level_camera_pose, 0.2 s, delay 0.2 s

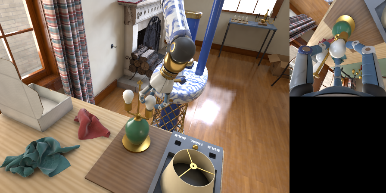R 53 415 564, -29 93 22, -15 18 -97, 48, tips 0 -32 146, 28 16 146, -27 15 146. Base. Camera 704, 4 58 82, 100 -7 0
R513604391471593522485518403048t500500500i500500500m500500500 B500500500

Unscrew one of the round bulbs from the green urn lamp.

R513604391489593536431519430050t500499500m499501500
